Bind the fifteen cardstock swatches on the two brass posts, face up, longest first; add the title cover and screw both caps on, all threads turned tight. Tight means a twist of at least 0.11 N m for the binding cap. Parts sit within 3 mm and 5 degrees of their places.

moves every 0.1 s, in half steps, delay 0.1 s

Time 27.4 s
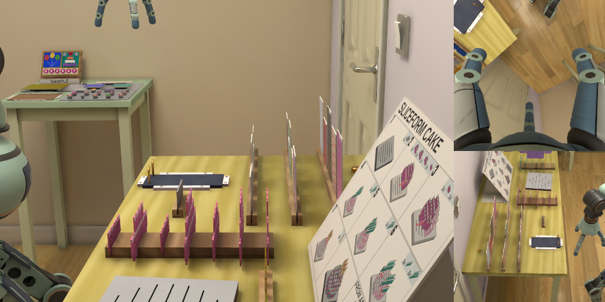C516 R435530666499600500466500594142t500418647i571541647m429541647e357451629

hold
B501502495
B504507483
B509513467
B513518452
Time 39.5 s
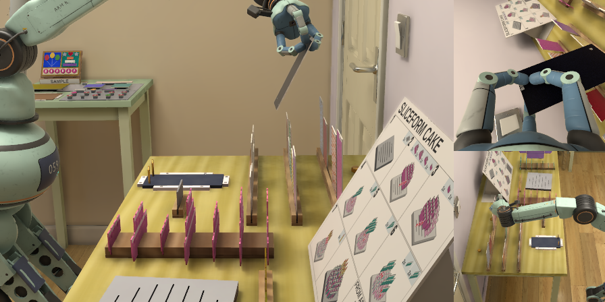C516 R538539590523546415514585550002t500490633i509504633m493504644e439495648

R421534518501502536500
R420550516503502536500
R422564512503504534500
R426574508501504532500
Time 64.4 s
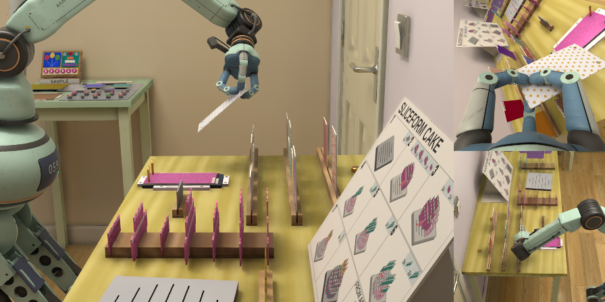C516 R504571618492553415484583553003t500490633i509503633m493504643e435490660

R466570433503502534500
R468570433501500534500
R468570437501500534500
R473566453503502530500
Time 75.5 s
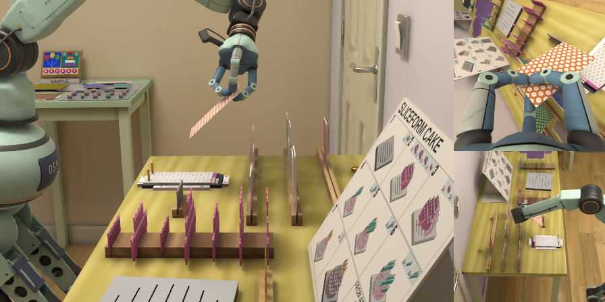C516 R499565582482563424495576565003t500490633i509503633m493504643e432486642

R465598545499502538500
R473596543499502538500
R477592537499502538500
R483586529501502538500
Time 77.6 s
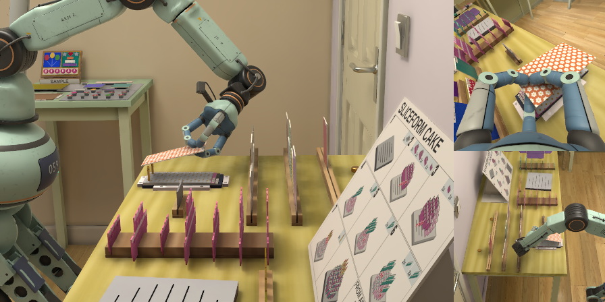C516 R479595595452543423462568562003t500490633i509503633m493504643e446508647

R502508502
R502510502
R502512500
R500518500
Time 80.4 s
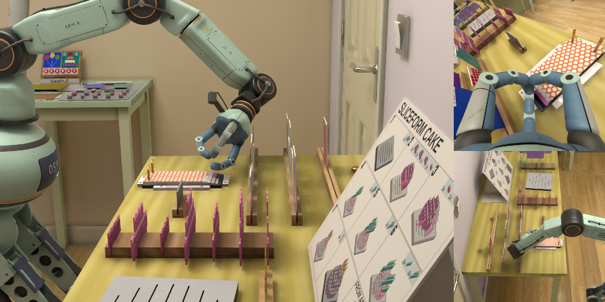C516 R487601595455546423466570562008t500491633i508504633m485508646e448516647

R506436488497494464500
R514444486497494464500
R528448485499494462500
R538454485499494462500
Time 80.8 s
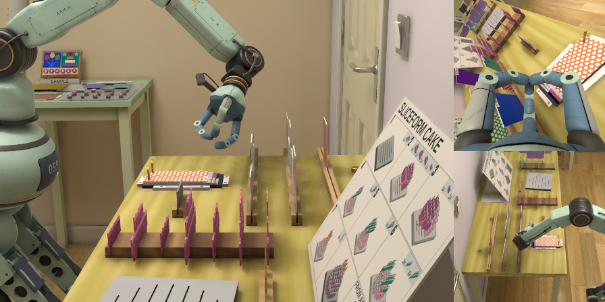C516 R490588593472554421482578560008t500491633i508504633m485508646e441498647

R548462485499492462500
R556466486499492462500
R564470488499494464500
R566474490497494464500
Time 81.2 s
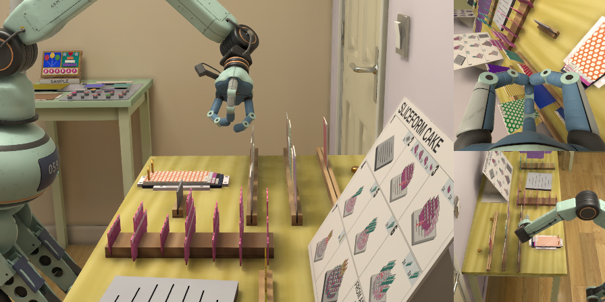C516 R500579590492559420502581559008t500491633i508504633m485508646e435490646

R566478492497492462500
R564482494499492462500
R560486496499492462500
R556492498499492462500
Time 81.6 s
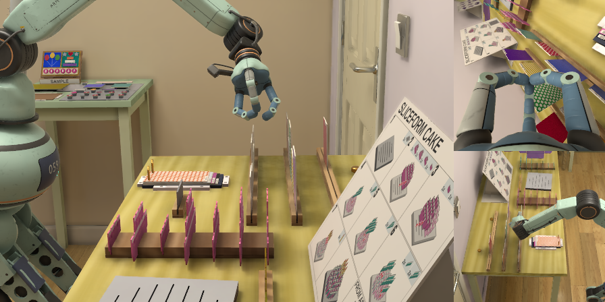C516 R516574588512557419522578559008t500491633i508504632m485508646e435490646

R550500500499492462500
R540506501497492462500
R528514499497492462500
R518520499499494466500
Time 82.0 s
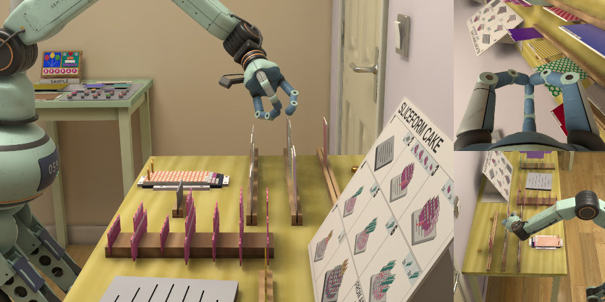C516 R527574588532550420540570559008t500491633i508504632m485508646e436491645

R510516500499496478500
hold
hold
hold
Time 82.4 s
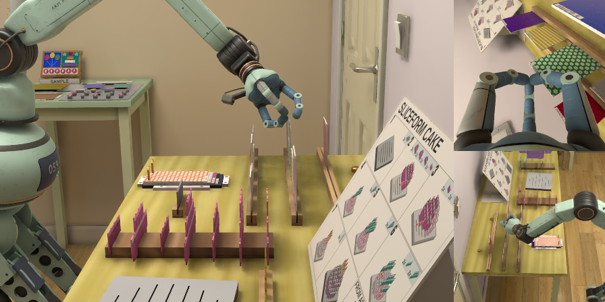C516 R530577588543543420549563560008t500491633i508504632m485508646e437493645

R500514500
R502528500
R502532500
R502530500
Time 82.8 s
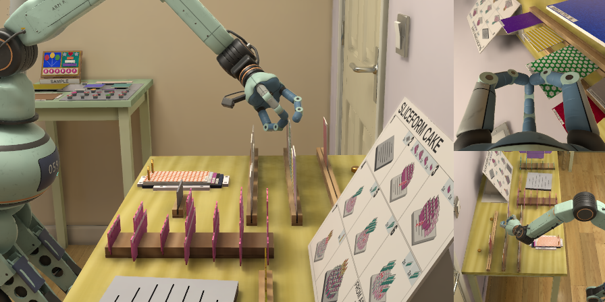C516 R530580588542543420549563560008t500491633i508504632m485508646e438494645

R504526500
R504524500
hold
R500504500
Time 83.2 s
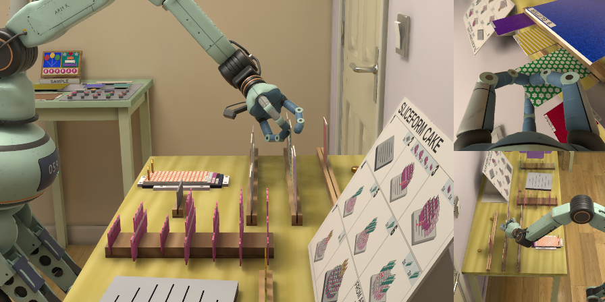C516 R531585588542543420549563560008t500491633i508504632m485508646e440498644

hold
hold
Rm504498500
Rm508496496
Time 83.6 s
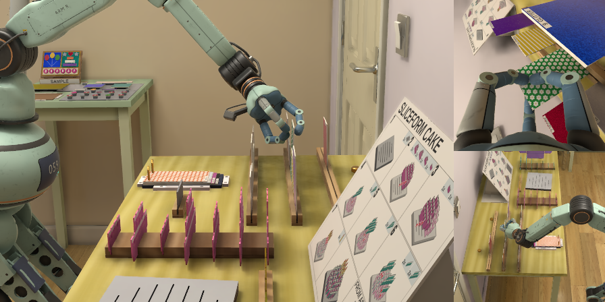C516 R531586588543543420549563560008t500491633i508504632m485508646e441499644

Rm509495496
Rm508495496
Rm507496496
Rm508495495
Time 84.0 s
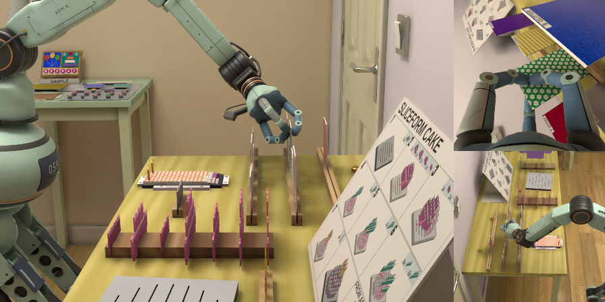C516 R531586588543543420549563560003t500491633i508504632m492505644e441499644

hold
hold
hold
R500480500
R502458500
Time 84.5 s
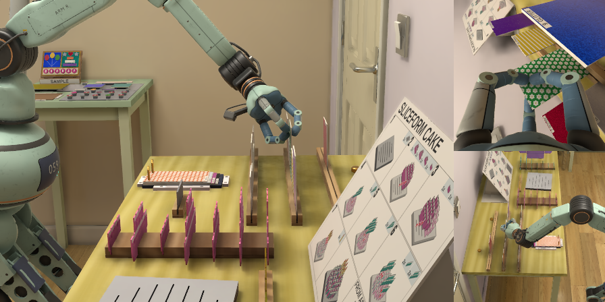C516 R531586588542543420549563560003t500490633i508504632m492504644e441499644

R504442502500500506500
R508432504500500512500
R510418508501502518500
R508408512499504526500
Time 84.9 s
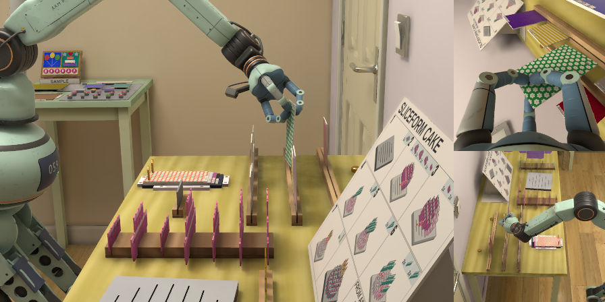C516 R532572588540546420545566560003t500490633i509503633m493504643e437493645

R503414520499504530500
R495430526499502534500
R483460533499502536500
R473486535497502536500
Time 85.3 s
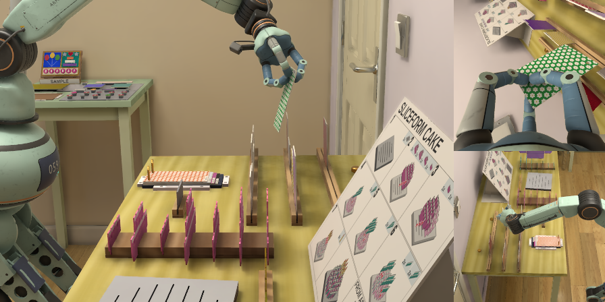C516 R531555593526553419530575559003t500490633i509503633m493504643e434488648

R465510533497502536500
R459530531499504536500
R455544525499504536500
R451554522499504536500
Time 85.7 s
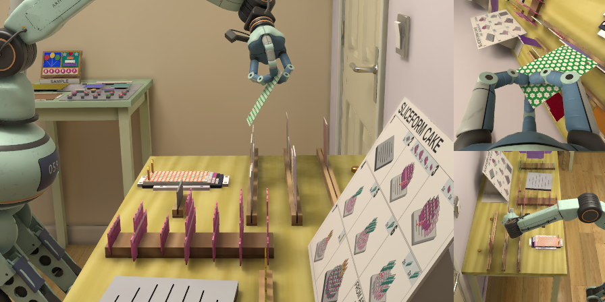C516 R522559600510557418510581558003t500490633i509503633m493504643e435489651

R446562516499504536500
R444566510499504536500
R444568502499506536500
R444566496501506534500
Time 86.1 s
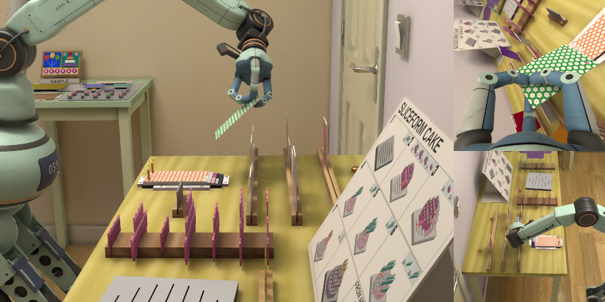C516 R510572603492556418489582557003t500490633i509503633m493504643e438494653

R442568488501506536500
R443564482501506536500
R445560478501506534500
R447558474501506534500
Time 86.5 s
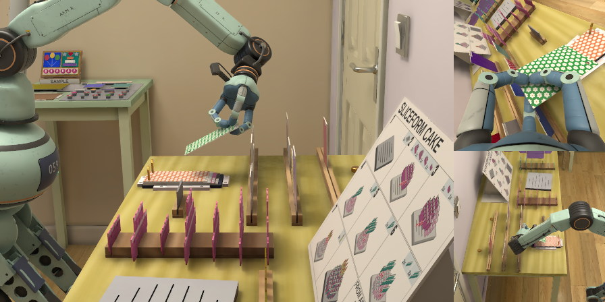C516 R497587600474552418470576558003t500490633i509503633m493504643e442501652

R451554476501506532500
R457548479501504528500
R476528489501502518500
R492510496
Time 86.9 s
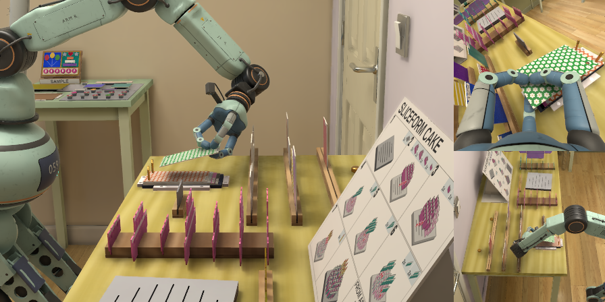C516 R487597595461545420456567559003t500490633i509503633m493504643e446509648

hold
hold
hold
hold
R484496501
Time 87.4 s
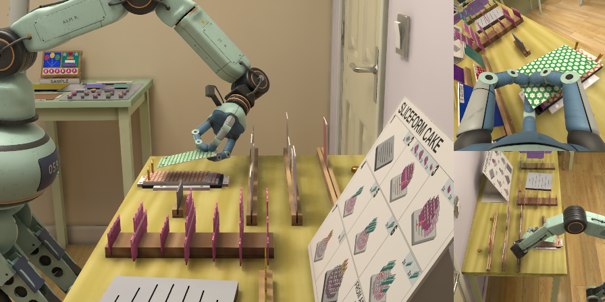C516 R486598595460544420455567559003t500490633i509503633m493504643e447511648

R466492501500502502500
R460494501
R466498503
R480500503
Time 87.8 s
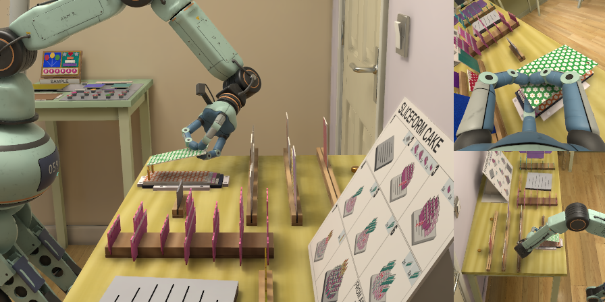C516 R479597595459544420455567560003t500490633i509503633m493504643e445507648

hold
hold
R500504500
R500508500498500500500
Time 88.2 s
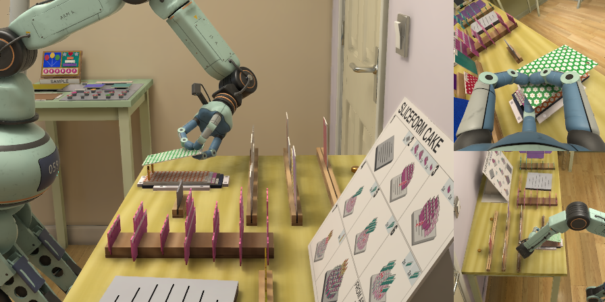C516 R478597595459544420455567560003t500490633i509503633m493504643e444505648

R502512500
R502516502
R500522500
R500528500
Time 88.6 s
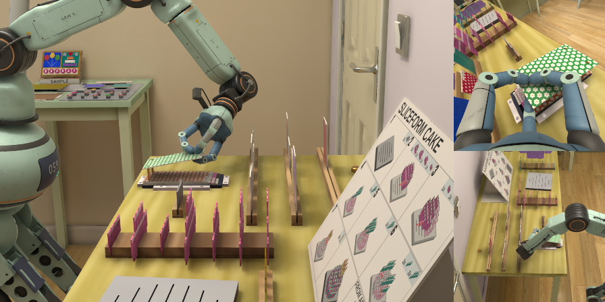C516 R478600595459543420455567559003t500490633i509503633m493504643e445507648

R502520500
hold
hold
hold
R500500500m496502500
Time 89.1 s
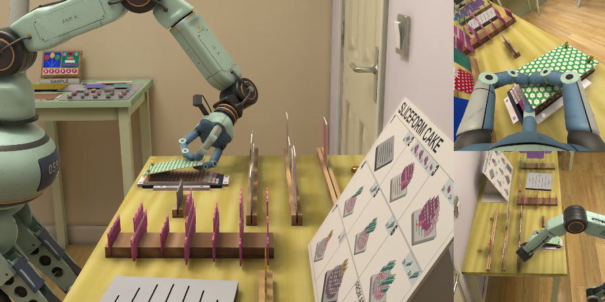C516 R478603595459543420455567559003t500490633i509503633m493504643e446510648

hold
Rm496502500
Rm496502500
Rm495503501
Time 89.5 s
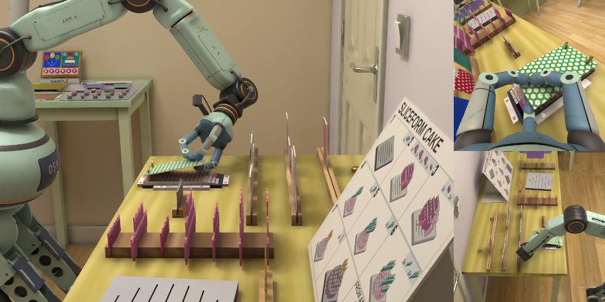C516 R478603595459543420455567559005t500491633i508504633m489506643e446510648

Rm496502502
Rm498501502
hold
Rm500500501
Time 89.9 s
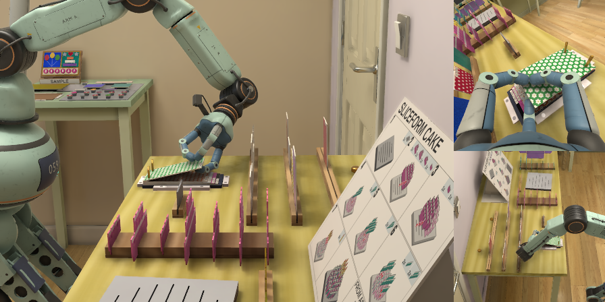C516 R478603595459543420455567559008t500491633i508504633m485509645e446510648

hold
hold
R510500500
R520500499
R526500499
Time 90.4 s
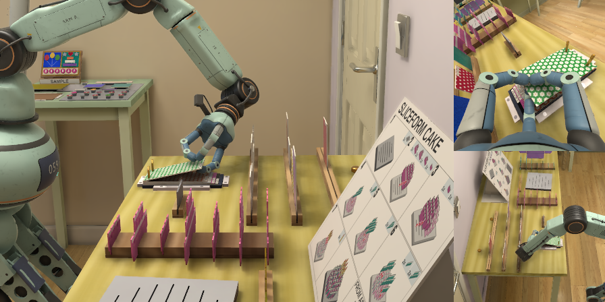C516 R480603595459543420455567559008t500491633i508504633m485509646e447510648

R528498497
R524490497500500496500
R518478495502500492500
R510458488501500482500
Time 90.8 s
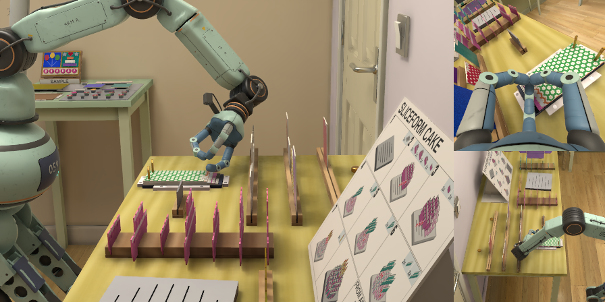C516 R485602595459544420457568559008t500491633i508504633m485509646e448513648

R505444476501500474500
R509438458503500468500
R518442443503500466500
R530450431503500464500
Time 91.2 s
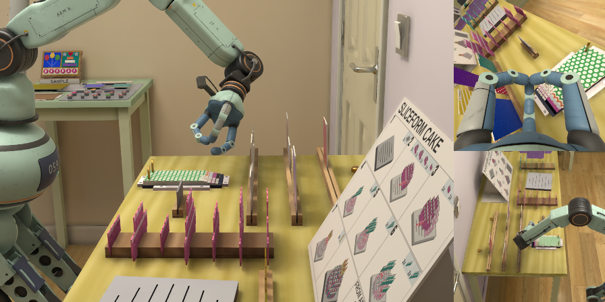C516 R488590588469553421471574561008t500491633i508504633m485509646e442501645

R536460429503498464500
R542466429503498464500
R544470431503498464500
R546476435503498464500
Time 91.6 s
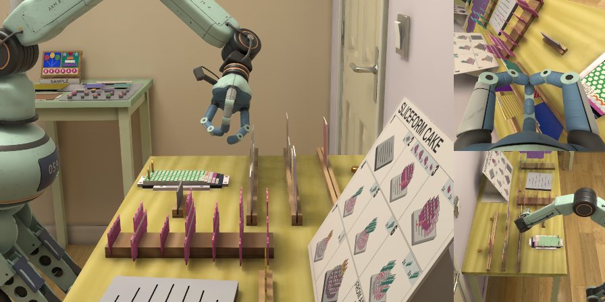C516 R497582573485561422492577563008t500491633i508504633m485509646e436493638

R548478436503498464500
R548480440503498464500
R548484444505498464500
R548486448505498464500
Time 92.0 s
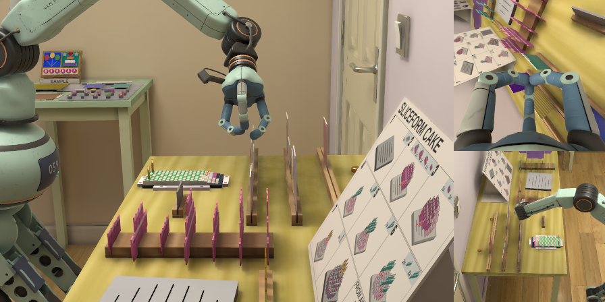C516 R508577559503565424512575565008t500491633i508504633m485509646e434492632

R546490449503498462500
R547494453503496462500
R545496457503496464500
R541500461503498464500
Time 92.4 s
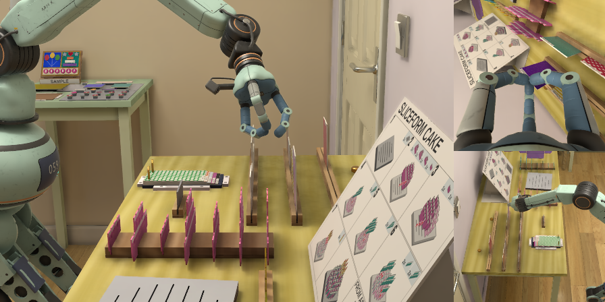C516 R519575548522564427531567568008t500491633i508504633m485509646e433494626

R539506467505498462500
R531516473505498464500
R523524481503498466500
R512520490501498478500
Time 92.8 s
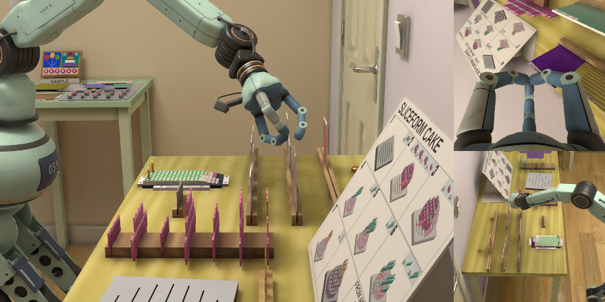C516 R527577542539558429547554570008t500491633i508504633m485509646e434497621

hold
hold
hold
R500514500
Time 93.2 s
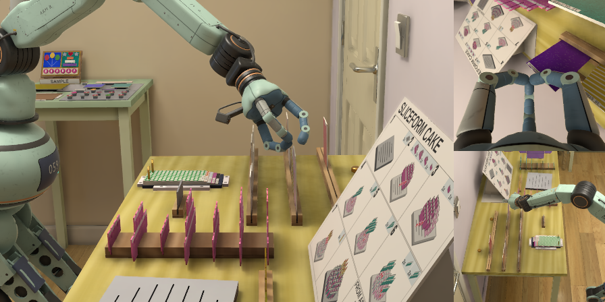C516 R528579541543556429549551571008t500491633i508504633m485509646e434498620

R502526500
R502532500
R502530500
R502528500
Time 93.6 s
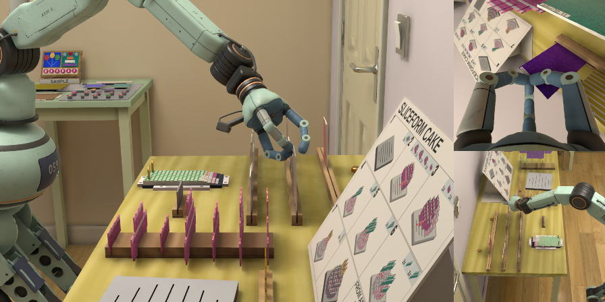C516 R528584541543556429549551571008t500491633i508504633m485509646e435501619

R504522500
R504514500
hold
hold
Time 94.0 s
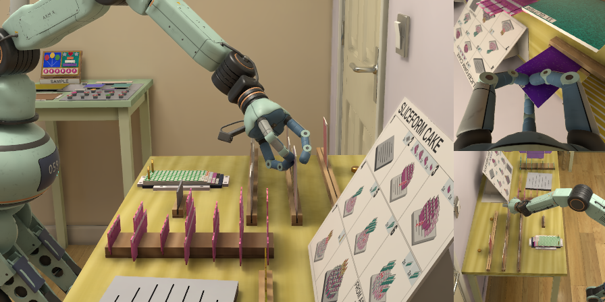C516 R529588541543556429549551571008t500491633i508504633m485509646e437504619

hold
hold
Rm504498500
Rm508496497
Rm508496496
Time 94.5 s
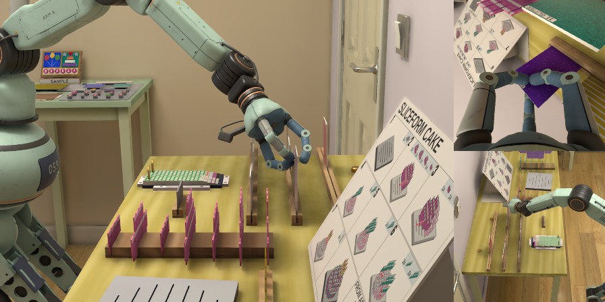C516 R529588541543556429549551571008t500491633i508504633m485508646e437504619

Rm508495496
Rm507496496
Rm507496496
Rm507496496
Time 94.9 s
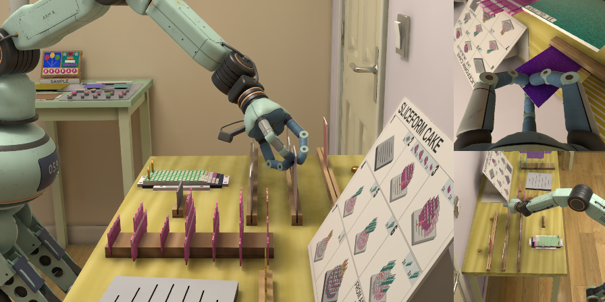C516 R529588541543556429549551571003t500491633i508504633m492505644e437504619

hold
hold
R500480500
R500458500500500502500
R502440498500502508500
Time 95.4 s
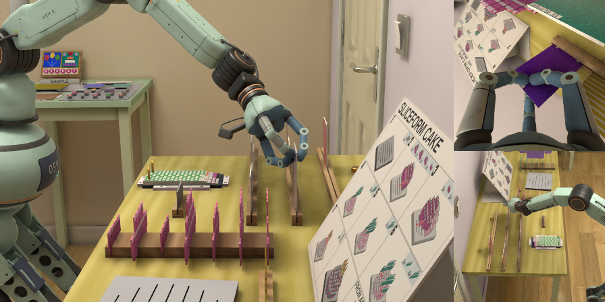C516 R529585541543556429549551570003t500490633i508504633m492504643e436503619

R504428498501502518500
R492418498501504526500
R476416497501506532500
R456432501501506534500
